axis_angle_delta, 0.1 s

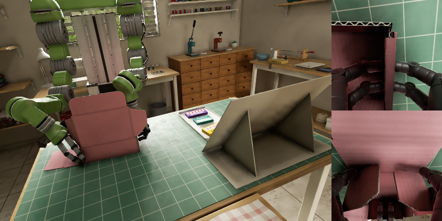R 501 -114 27, -1 57 -82, -100 -3 0, 104, tips 18 -58 146, 18 62 146, -18 81 142, -18 -93 137. L 505 101 18, 0 0 -100, 3 100 0, 10, tips 18 15 130, 18 -11 130, -18 -11 130, -18 15 130. Base. Camera 1206 88 453, -89 19 -41, 25 96 -9

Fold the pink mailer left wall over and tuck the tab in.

right position: -0.2 0.1 -0.9; rotation: 0.39 0.92 0.00 0.2; gripper: 10.6; thumb: 0.1 0.0 0.0; index: 0.0 0.2 0.0; middle: 0.0 -0.2 0.1; ring: 0.0 0.1 0.1
left position: 0.1 0.0 0.5; rotation: 0.46 0.89 0.00 0.1; gripper: 2.7; thumb: 0.0 0.8 0.1; index: 0.0 -1.3 0.0; middle: 0.0 -1.3 0.0; ring: 0.0 0.8 0.0
base: 0.0 0.0 0.0
